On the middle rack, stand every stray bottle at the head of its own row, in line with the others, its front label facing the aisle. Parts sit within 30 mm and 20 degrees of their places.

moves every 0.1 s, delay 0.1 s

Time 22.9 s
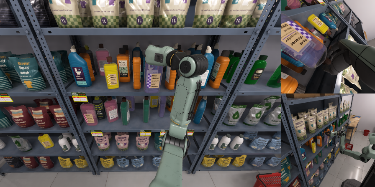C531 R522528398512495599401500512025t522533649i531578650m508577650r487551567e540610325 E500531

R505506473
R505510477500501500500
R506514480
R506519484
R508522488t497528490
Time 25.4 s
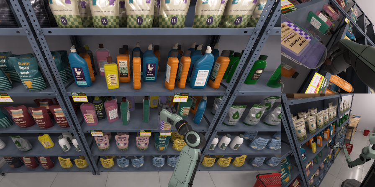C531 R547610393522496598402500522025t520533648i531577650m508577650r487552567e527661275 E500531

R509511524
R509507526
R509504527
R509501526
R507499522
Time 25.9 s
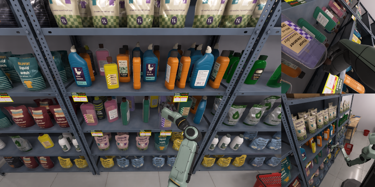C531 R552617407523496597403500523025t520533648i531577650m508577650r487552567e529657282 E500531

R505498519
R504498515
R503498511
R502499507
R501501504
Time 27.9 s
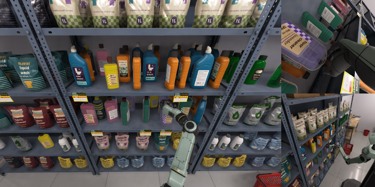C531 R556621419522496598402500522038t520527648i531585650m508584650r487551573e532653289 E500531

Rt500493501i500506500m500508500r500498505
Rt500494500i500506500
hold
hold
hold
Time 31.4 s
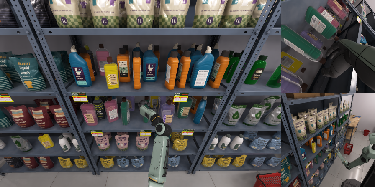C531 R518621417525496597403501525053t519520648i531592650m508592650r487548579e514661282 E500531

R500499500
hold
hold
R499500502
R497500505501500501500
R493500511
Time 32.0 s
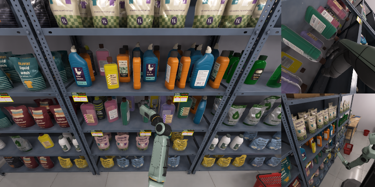C531 R517621418525496597403500525053t519520648i531592650m508592650r487548579e514661282 E500531

R491500517500500500500
R491500522
R493500525t500503500i500498500m500498500
R496499524t500506500i500494500m500494500
R499499520t500509500i500491500m500491500
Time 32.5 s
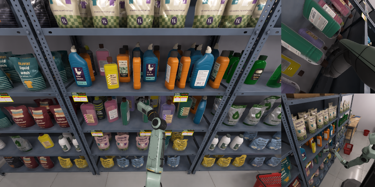C531 R513621429525496597403500525050t520521648i531591650m508591650r487548579e513657289 E500531

R501499513t500511500i500489500m500489500
R501499507t500510500i499489500m500489500
Rt500510500i499494500m500494500
R500500501t500497500m500499500
Rt501509497i499495498m500495497r500500499
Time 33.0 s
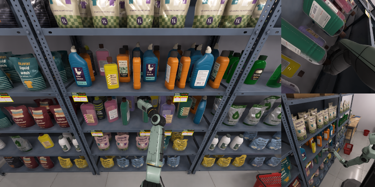C531 R513621434525496597403500525028t519532649i531579651m508579651r487548579e514654294 E500531

Rt502520494i499490497m499489495r500500497
Rt503529490i499486495m499486494r500500496
Rt503528491m499487495
R500499500t503528491i498486496r500500497
R500496500r500500497
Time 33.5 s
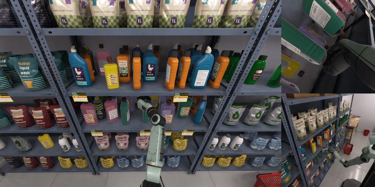C531 R514621434525496597403500525025t520533648i531577650m508577649r487548575e514654294 E500531

R500492501r500500497
R500490502r500501497
R500489503r500501497
R501491504
R502492506t499527491r500501497
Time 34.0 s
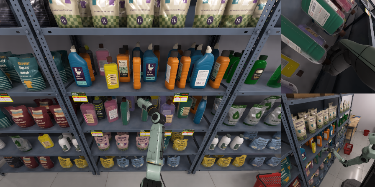C531 R514618435524496597403500525025t522533648i531578650m508576649r487549571e514653296 E500531

R503494507
R502496507
R502498506t499527491r499502499
R501498506
R501499505
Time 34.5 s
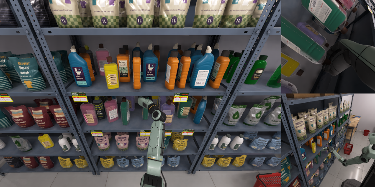C531 R515618439524496597403500524025t522533648i531578650m508577649r486551568e515650299 E500531

R501501503
R501502501
R500504499
R500504498t498527491
R500503499t498521494i499489497m500491497
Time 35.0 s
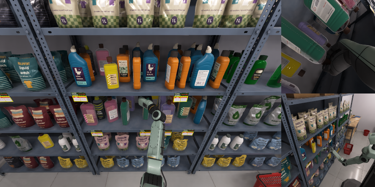C531 R515620441525496597403500525025t521533648i531578650m508577649r486552567e515650300 E500531

R498503500t500507498i500496499m500497499
R496502500t501500500i500501500m500500499
R497502500t501499500m500500499
Ri500501500m500500499
Rt501499500m499500500
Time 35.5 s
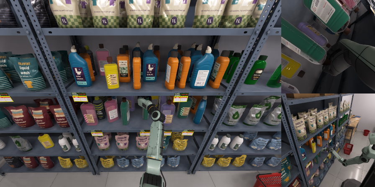C531 R514621442525495597403500525029t521531648i531579650m508579650r486552567e515650300 E500531

R499501499t501497500i500503500m500502500
Rt500494500i500507500m500508500r500498503
Rt499491500i500510500m500513500r501497507
Rt498491501i500510500m500515500r501497508
Rt499494500m500507500r501498507
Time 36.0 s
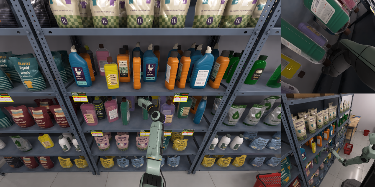C531 R514621441525496597403500525045t521524648i531588650m508589650r486549572e514650300 E500531

Rm500501500r500500505
Rr500500504
hold
hold
hold
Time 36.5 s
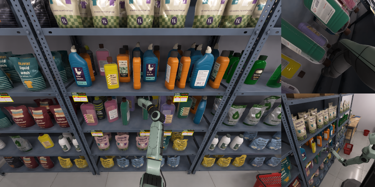C531 R514621441525496597403500525053t520520648i531593650m508593650r487548580e514650300 E500531

R500500498
R499500494
R499500487
R498500480
R497501474
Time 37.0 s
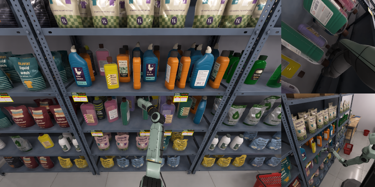C531 R514621437525496597403500525053t520520648i531593650m508593650r487548580e514652298 E500531

R497500472
R498500474
R499500478
R499500485
R500500492
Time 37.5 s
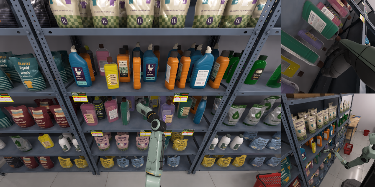C531 R512621423524496597403500525053t520520648i531593650m508593650r487548580e512659287 E500531

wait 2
R500500500
hold
R499500499
R497500498
R493500496
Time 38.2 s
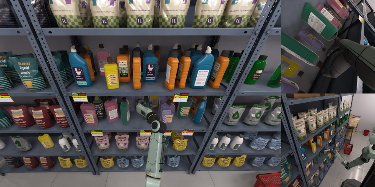C531 R512621422525496597403500525053t520520648i531593650m508593650r487548580e512659285 E500531

R484500491500499500500
R475500486
R466499481500499500500
R459499478500498500500
R455499478500498500500
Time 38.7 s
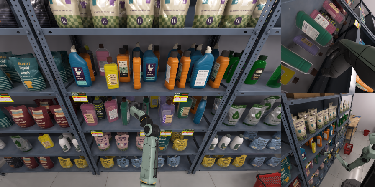C531 R499621415523496597403500523053t520520648i531593650m508593650r487548580e508662280 E500531

R453499481500498500500
R451500487
R450500494500499500500
R449500501500498500500
R449499505
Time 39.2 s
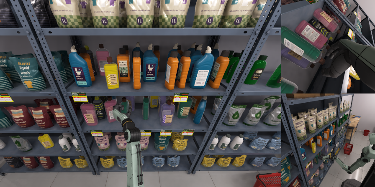C531 R471621407521496598402500521054t520520648i531593650m508593650r487548580e499665273 E500531

R450500508
R453499509
R461500511
R471500513
R482500511
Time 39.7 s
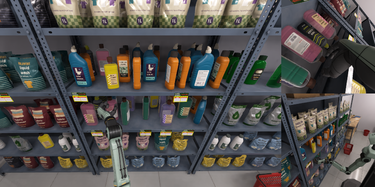C531 R447621413520496598402500520054t520520648i531593650m508593650r487548580e490662279 E500531

R492500507
R497500503
hold
hold
hold
R500500503
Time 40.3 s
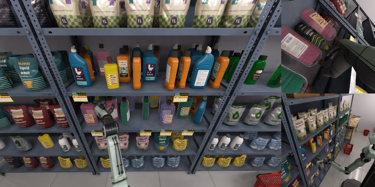C531 R443621415520496598402500520054t520520648i531593650m508593650r487548580e487660283 E500531

R499500506500501500500
R496501512
R494501518500501500500
R496500523500502500500
R497500524500502500500t499501500i500497499m500499500
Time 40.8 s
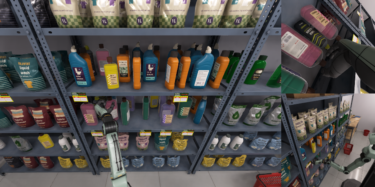C531 R441621421521496598402500521054t520520648i531593650m508593650r487548580e485658287 E500531

R498499522500502500500t499505500i500493499m500495500
R500499518500502500500t500508500i500491500m500492500
R500500512t500510500i500489500m500490500
R500500507t500510500i500489500m500489500
Rt500509500i500495500m500489500
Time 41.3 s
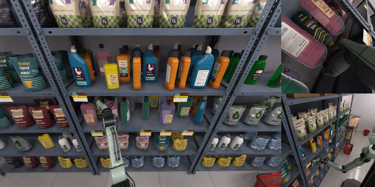C531 R441621432525496597403500525038t520527648i531583650m508585650r487548580e483652294 E500531

R501499501t500508500i500501500m500495500
Rt500503499i499497499m500499499
Rt501513496i498491498m500494497r500500497
Rt502523492i498485496m499488494r500500496
Rt503526491i498485495m499487494
